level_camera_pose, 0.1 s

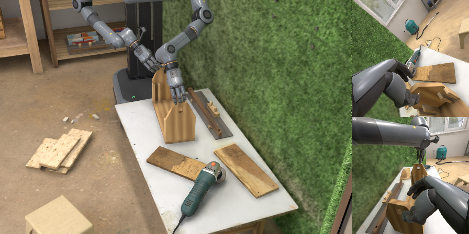R -81 1162 2065, 68 72 11, 20 -4 -98, 45, tips 17 16 124, 26 77 125, 6 77 124, -15 78 121. L 17 1147 1717, 19 98 -6, -20 9 98, 45, tips 17 -16 123, 26 -77 125, 6 -78 124, -15 -78 121. Base. Camera 1711, 1 59 81, 100 -1 0
R480791766568572511520496402045t500500500i500500500m500500500r500500500 L504787679519598494480509598045t500500500i500500500m500500500r500500500 B500500500

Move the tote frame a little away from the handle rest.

R482793766568573511520496402039t500505500i500495500m500495500r500495500 L505789679519598494480509598040t500495500i500505500m500504500r500505500
